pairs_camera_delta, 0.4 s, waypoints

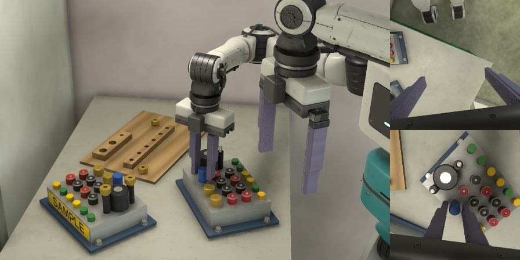R 19 95 1514, -2 88 47, 83 27 -48, 30. L 150 56 1062, -1 88 47, 40 44 -80, 128. Base. Camera 894, 1 -88 -47

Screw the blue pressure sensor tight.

R: position x=+0 y=+0 z=+0 rotation rx=+0.0 ry=+0.1 rz=+0.0 grip=-16 | L: position x=+0 y=+0 z=+0 | base forward=+0 left=+0 turn_left=+0.0
